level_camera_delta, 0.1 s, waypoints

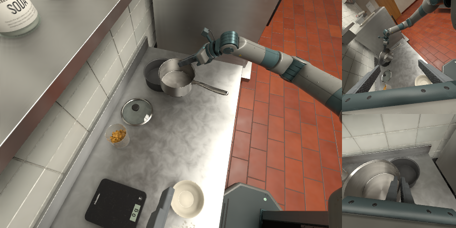R 48 640 654, -70 67 26, 49 18 85, 11. L 42 354 -15, 25 53 81, 75 43 -51, 128. Camera 833, -1 87 49, 100 1 0

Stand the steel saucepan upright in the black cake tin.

R487499520499503501489 L501500499500500500500
